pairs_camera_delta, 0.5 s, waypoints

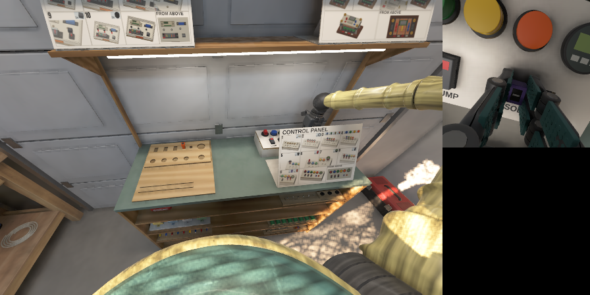R 508 -64 899, -1 72 70, 99 -7 8, 20. Base. Head -10 44. Camera 1520, 0 -72 -69

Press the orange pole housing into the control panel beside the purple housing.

position x=+1 y=+0 z=+0 grip=+12 | base forward=+0 left=+0 turn_left=+0.0
